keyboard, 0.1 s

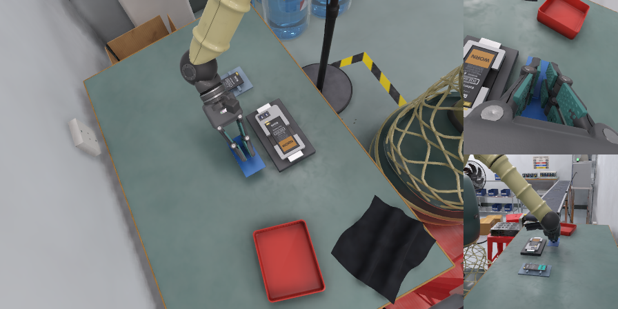R -92 698 274, 36 64 -67, -88 0 -47, 12. Camera 770, -16 92 35, 98 18 0

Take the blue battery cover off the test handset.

> f8 x12
